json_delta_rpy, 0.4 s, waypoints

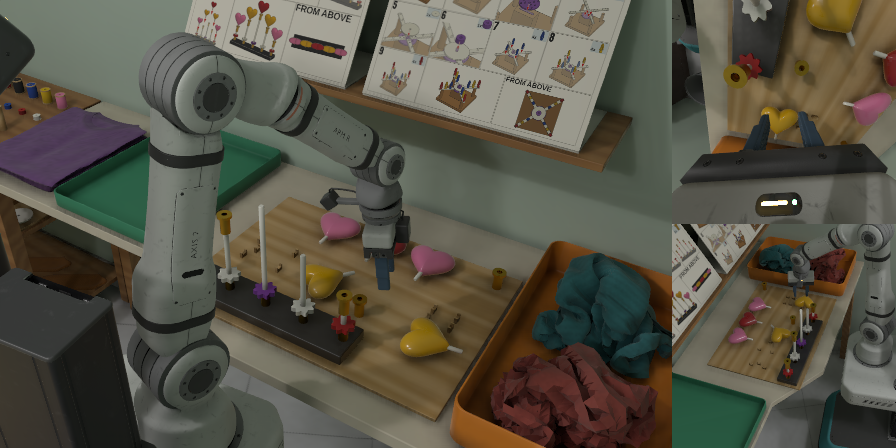R 406 -184 927, 3 -12 -99, 98 22 0, 41. Base. Camera -497 -480 1685, 75 33 -57, 41 -91 2

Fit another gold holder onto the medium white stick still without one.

{"arm": {"position": {"x": 115.8, "y": -83.4, "z": -29.1}, "rotation": {"roll": -11.6, "pitch": -3.2, "yaw": 9.1}}}
